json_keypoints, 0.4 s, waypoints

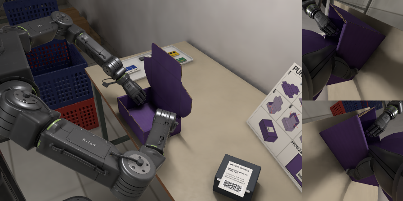R 536 -119 22, 45 -2 -89, -2 100 -4, 5, tips 14 31 104, 17 48 104, 4 49 104, -10 48 102, -23 48 92. L 527 126 22, 45 8 -89, -7 100 5, 5, tips 12 -32 104, 18 -49 104, 4 -50 104, -11 -50 102, -22 -50 91. Base. Camera 126 -819 802, 35 72 -60, 89 -46 -3
{"right": {"points": [482.5, -115.6, 129.3, 536.8, -131.2, 22.7, 536.2, -106.0, 21.7], "thumb": [13.9, 30.5, 103.8], "index": [17.5, 47.9, 104.2], "middle": [3.7, 48.7, 103.8], "ring": [-10.5, 48.1, 102.0], "little": [-22.7, 48.2, 91.8]}, "left": {"points": [472.6, 117.2, 128.6, 526.1, 138.9, 22.6, 527.8, 113.6, 21.3], "thumb": [11.7, -31.5, 103.5], "index": [17.7, -49.1, 103.8], "middle": [3.8, -49.9, 104.2], "ring": [-10.9, -50.0, 101.8], "little": [-22.4, -50.3, 91.5]}, "base": [0.0, 0.0, 0.000]}

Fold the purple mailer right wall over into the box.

{"right": {"points": [499.4, -107.8, 126.2, 554.1, -120.7, 19.7, 553.9, -100.7, 19.1], "thumb": [15.1, 46.6, 97.7], "index": [16.8, 41.7, 102.0], "middle": [3.8, 47.4, 103.2], "ring": [-10.1, 46.4, 100.9], "little": [-22.8, 48.8, 91.8]}, "left": {"points": [494.0, 125.9, 128.3, 548.6, 144.5, 22.5, 549.9, 124.0, 21.6], "thumb": [13.1, -44.6, 98.4], "index": [17.1, -43.9, 102.1], "middle": [3.8, -47.2, 103.1], "ring": [-10.9, -47.8, 100.9]}, "base": [0.0, -0.1, 0.000]}
